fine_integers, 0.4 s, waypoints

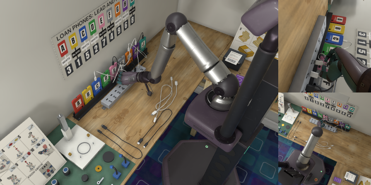R 621 120 73, 83 -26 -50, 33 94 6, 5, tips 18 32 106, 18 62 108, 6 43 74, -10 40 66, -22 39 60. Base. Camera -175 811 1168, 45 -47 -76, -72 -69 0
62082,12001,7265,3896,20571,-1384,537,1769,3208,10632,1831,6168,10756,609,4323,7399,-957,3994,6593,-2159,3920,5988,0,0,0

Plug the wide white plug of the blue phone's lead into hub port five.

62122,11351,6909,4108,20500,-1011,24,1764,3599,10641,1828,5647,10760,631,4343,7440,-959,4035,6615,-2142,3928,5902,-33,32,1
